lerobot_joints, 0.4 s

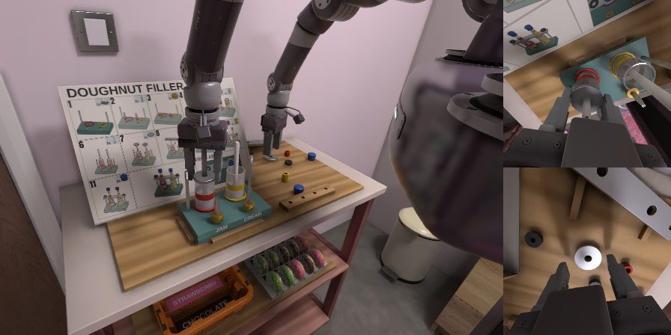R joints 25 80 11 60 1 29 -27, 493 -387 57, 0 1 -100, 3 -100 -1, 62. L joints -26 57 33 58 0 32 -34, 482 -15 134, 0 0 -100, -87 -50 0, 49. Torso joints 889. Base. Camera 148 371 438, 42 -76 -49, -85 -52 7
{"right_j1.pos": 24.7, "right_j2.pos": 80.1, "right_j3.pos": 11.1, "right_j4.pos": 59.9, "right_j5.pos": 0.8, "right_j6.pos": 28.8, "right_j7.pos": -27.3, "right_grip.pos": 66, "left_j1.pos": -25.7, "left_j2.pos": 56.5, "left_j3.pos": 33.0, "left_j4.pos": 58.0, "left_j5.pos": 0.1, "left_j6.pos": 32.2, "left_j7.pos": -34.4, "left_grip.pos": 52, "t1.pos": 889.3, "forward.pos": 0.0, "left.pos": 0.0, "turn_left.pos": 0.0}

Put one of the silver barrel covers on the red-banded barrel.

{"right_j1.pos": 24.7, "right_j2.pos": 80.2, "right_j3.pos": 11.0, "right_j4.pos": 59.8, "right_j5.pos": 0.7, "right_j6.pos": 29.1, "right_j7.pos": -27.3, "right_grip.pos": 66, "left_j1.pos": -25.7, "left_j2.pos": 56.5, "left_j3.pos": 33.0, "left_j4.pos": 58.1, "left_j5.pos": 0.2, "left_j6.pos": 32.3, "left_j7.pos": -34.3, "left_grip.pos": 43, "t1.pos": 888.5, "forward.pos": -0.1, "left.pos": 0.1, "turn_left.pos": 0.0}
